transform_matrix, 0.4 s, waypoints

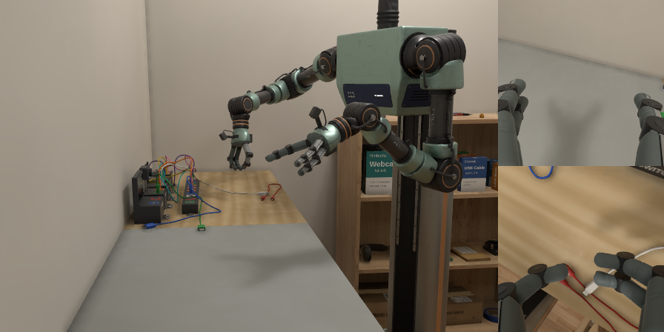R 387 -366 908, 12 27 -96, 14 -96 -25, 27, tips 0 -22 129, 12 22 131, -12 21 130. L 532 235 1036, 91 0 -41, 0 -100 0, 126, tips 0 75 145, 12 -74 147, -12 -74 147. Base. Camera 1088 1255 1228, -41 -90 -17, -91 41 -1
right matrix: 0.982 0.142 0.123 0.387 0.105 -0.958 0.267 -0.366 0.156 -0.250 -0.956 0.908; gripper: 0.027; thumb: 0.000 -0.022 0.129; index: 0.012 0.022 0.131; middle: -0.012 0.021 0.130
left matrix: 0.413 0.001 0.911 0.532 0.002 -1.000 0.001 0.235 0.911 0.001 -0.413 1.036; gripper: 0.126; thumb: 0.000 0.075 0.145; index: 0.012 -0.074 0.147; middle: -0.012 -0.074 0.147
base: 0.000 0.000 0.000

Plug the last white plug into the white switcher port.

right matrix: 0.934 -0.348 -0.079 0.317 -0.337 -0.933 0.126 -0.368 -0.118 -0.091 -0.989 0.871; thumb: 0.000 -0.023 0.130; middle: -0.012 0.022 0.131
left matrix: 0.421 0.001 0.907 0.532 0.001 -1.000 0.001 0.236 0.907 0.001 -0.421 1.035
